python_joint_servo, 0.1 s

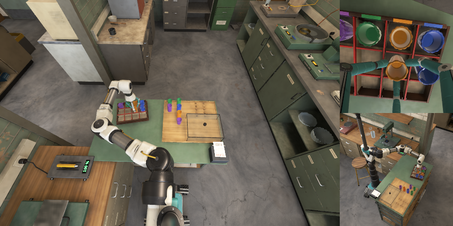R joints 80 24 95 67 -81 -85 101, 316 -744 64, 0 0 -100, -98 20 0, 39, tips 0 -25 199, 23 14 199, -22 13 199. Torso joints 468. Base. Head -88 58. Camera -20 -81 1079, 2 -52 -85, -100 -3 0
arm.servo_j([1.388, 0.410, 1.658, 1.168, -1.417, -1.487, 1.756])
arm.gripper.move(0.039)
arm.move_thumb(0.000, -0.025, 0.199)
arm.move_index(0.023, 0.014, 0.199)
arm.move_middle(-0.022, 0.013, 0.199)
torso.move(0.468)
base.move(0.000, 0.000, 0.000)
head.move(-1.537, 1.013)

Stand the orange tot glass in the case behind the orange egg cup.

arm.servo_j([1.389, 0.410, 1.657, 1.169, -1.417, -1.488, 1.756])
arm.move_middle(-0.023, 0.013, 0.199)
head.move(-1.536, 1.013)
